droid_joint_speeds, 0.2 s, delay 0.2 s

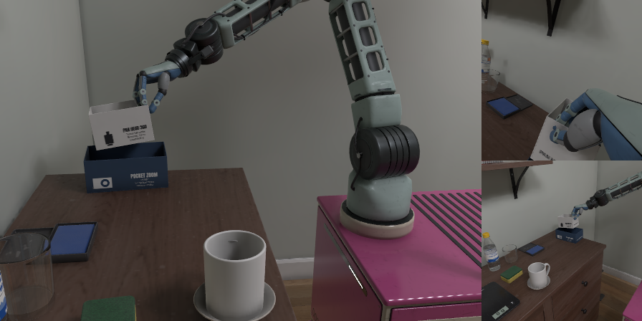R joints -104 -25 -91 118 -140 -10 136, 833 22 170, 17 50 -85, 93 20 31, 0, tips 13 35 104, 17 46 105, 3 43 104, -11 40 102, -23 41 92. Camera 764 1033 415, -12 -93 -34, -99 12 1

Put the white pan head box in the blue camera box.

[-0.26, -0.38, -0.13, 0.16, -0.06, 0.46, -0.23, 0.99, 0.000, 0.000, 0.000, 0.000, 0.000, 0.000, 0.000, 0.000, 0.000, 0.000, 0.000, 0.000, 0.000, 0.000, 0.000]
